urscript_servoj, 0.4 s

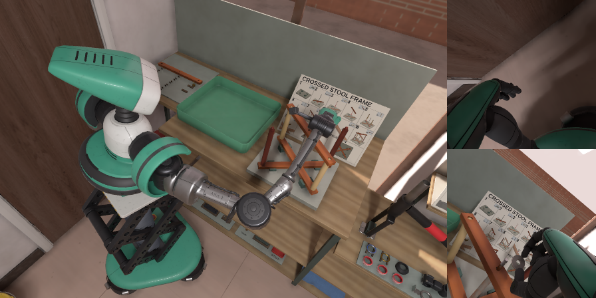R joints 97 75 -66 87 93 -55 -1, 612 -404 1142, 34 14 -93, 91 20 36, 11, tips 17 28 106, 18 64 108, 7 45 65, -10 42 59, -22 41 53. L joints -8 10 4 23 13 -20 97, -5 334 321, 5 -47 -88, 40 -80 45, 96, tips 15 12 123, 21 -106 124, 4 -106 125, -13 -107 122, -28 -104 102. Torso joints 232. Base. Camera -184 -679 1829, 48 46 -75, 74 -67 6
servoj([1.6883, 1.3074, -1.1518, 1.5100, 1.6253, -0.9567, -0.0195]) # right
rq_move(226) # right
set_thumb([0.017, 0.028, 0.106]) # right
set_index([0.018, 0.064, 0.108]) # right
set_middle([0.007, 0.045, 0.065]) # right
set_ring([-0.010, 0.042, 0.059]) # right
set_little([-0.022, 0.041, 0.053]) # right
servoj([-0.1359, 0.1753, 0.0703, 0.3995, 0.2187, -0.3404, 1.6955]) # left
rq_move(0) # left
set_thumb([0.015, 0.012, 0.123]) # left
set_index([0.021, -0.106, 0.124]) # left
set_middle([0.004, -0.106, 0.125]) # left
set_ring([-0.013, -0.107, 0.122]) # left
set_little([-0.028, -0.104, 0.102]) # left
set_torso([0.232])
set_base([0.000, 0.000, 0.0000])

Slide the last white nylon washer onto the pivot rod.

servoj([1.6749, 1.3298, -1.1503, 1.5575, 1.6267, -0.9333, 0.0186]) # right
rq_move(235) # right
set_thumb([0.017, 0.030, 0.105]) # right
set_index([0.019, 0.059, 0.106]) # right
set_middle([0.006, 0.044, 0.066]) # right
set_base([0.000, 0.000, -0.0001])
